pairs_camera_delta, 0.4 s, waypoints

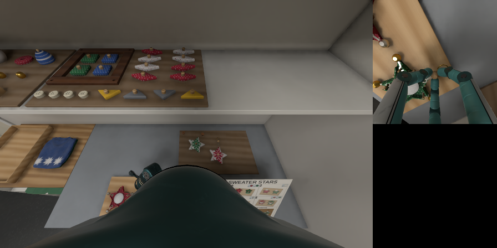R -217 360 753, 0 48 88, 86 -45 25, 13, tips 0 -15 152, 13 8 152, -13 7 152. Base. Camera 877, 0 -56 -83

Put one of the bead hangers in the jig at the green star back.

position x=+0 y=+9 z=+12 rotation rx=+0.1 ry=+0.1 rz=-0.4 grip=-13 thumb thumb_x=+0 thumb_y=+4 thumb_z=-2 index index_x=-5 index_y=-3 index_z=-2 middle middle_x=+5 middle_y=-3 middle_z=-2 | base forward=+0 left=+0 turn_left=+0.0
